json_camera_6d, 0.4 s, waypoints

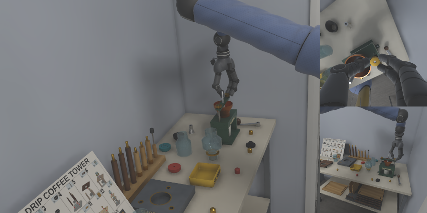R 318 -69 1746, 14 92 37, 85 -30 44, 22, tips 0 -22 177, 15 23 179, -15 21 178. Base. Camera 1620, -13 -92 -37
{"arm": {"position": [0.318, -0.069, 1.746], "rotation": [-0.515, -0.255, 0.819, 0.846, -0.304, 0.438], "gripper": 0.022, "thumb": [0.000, -0.022, 0.177], "index": [0.015, 0.023, 0.179], "middle": [-0.015, 0.021, 0.178]}, "base": [0.000, 0.000, 0.000]}

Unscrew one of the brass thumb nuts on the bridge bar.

{"arm": {"position": [0.317, -0.070, 1.746], "rotation": [0.276, -0.395, 0.877, 0.951, -0.019, -0.308], "gripper": 0.030, "thumb": [0.000, -0.027, 0.177], "index": [0.015, 0.025, 0.179], "middle": [-0.015, 0.026, 0.177]}, "base": [0.000, 0.000, -0.001]}
